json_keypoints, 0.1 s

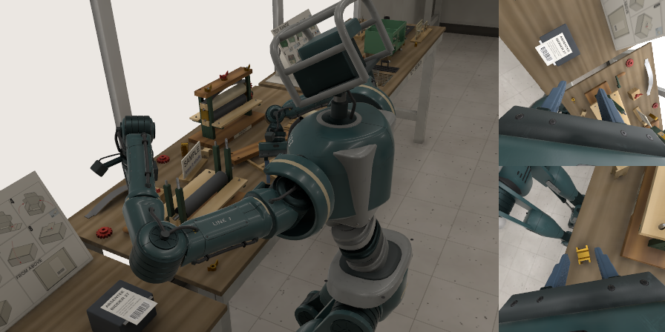R 321 -229 81, -28 47 -84, 87 49 -1, 48. L 395 318 307, 24 0 -97, 75 -64 19, 58. Base. Camera -367 1016 986, 46 -72 -51, -86 -51 -5
{"right": {"points": [353.7, -285.7, 181.6, 291.2, -245.7, 81.4, 349.9, -212.3, 80.9]}, "left": {"points": [365.7, 318.2, 423.2, 423.8, 292.9, 314.1, 365.7, 342.6, 299.4]}, "base": [0.0, 0.0, 0.000]}

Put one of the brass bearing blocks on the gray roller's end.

{"right": {"points": [353.7, -285.7, 177.3, 291.2, -245.8, 77.0, 350.0, -212.4, 76.5]}, "left": {"points": [365.4, 318.3, 423.3, 423.5, 292.9, 314.3, 365.4, 342.6, 299.6]}, "base": [0.0, 0.1, 0.000]}
